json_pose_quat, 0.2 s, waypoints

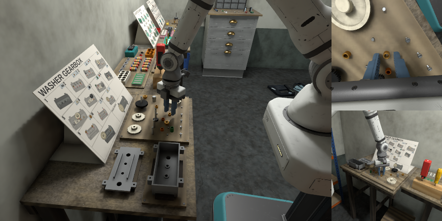R 526 -121 27, 1 -1 -100, -86 51 -2, 26. Base. Camera 429 581 517, 13 -81 -57, -99 -17 1
{"arm": {"position": [0.526, -0.121, 0.027], "rotation": [0.004, -0.493, 0.870, -0.007], "gripper": 0.026}, "base": [0.000, 0.000, 0.000]}

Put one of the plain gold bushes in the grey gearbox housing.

{"arm": {"position": [0.526, -0.121, 0.021]}}
